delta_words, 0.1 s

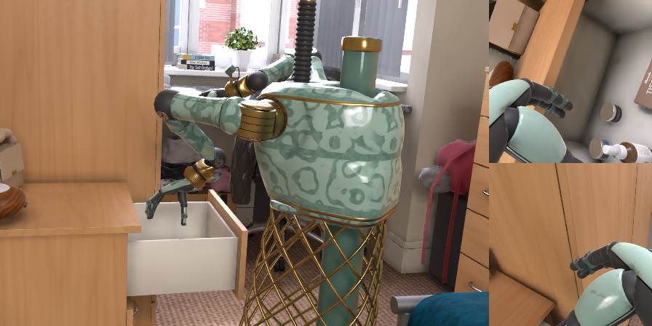R -132 235 1685, -67 60 -43, -52 2 85, 81, tips 13 -10 103, 18 89 104, 3 90 105. L -171 490 1496, -13 96 -24, 99 10 -14, 76, tips 13 5 104, 18 -84 105, 3 -84 105. Camera 653, 1 22 98, 100 -6 0

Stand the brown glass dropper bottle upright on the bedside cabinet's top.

R right 0 tipaway 0 L left 11 down 35 near 3 tipnear 7 cw 5 tipright 1t500500500i500500500m500500500
